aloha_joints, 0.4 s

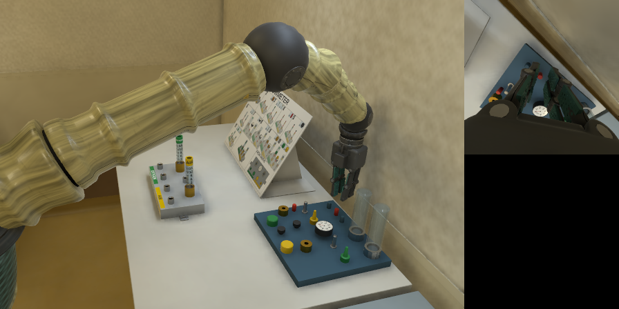R joints 115 24 18 62 -31 -58 12, 941 -420 96, 0 0 -100, -15 -99 0, 20. Torso joints 691. Base. Camera -102 -822 743, 71 54 -45, 62 -78 3
[2.006, 0.423, 0.305, 1.080, -0.543, -1.006, 0.211, 0.18, 0.691, 0.000, 0.000, 0.000]

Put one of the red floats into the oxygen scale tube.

[1.997, 0.423, 0.304, 1.077, -0.542, -0.994, 0.210, 0.18, 0.691, 0.000, 0.000, 0.000]
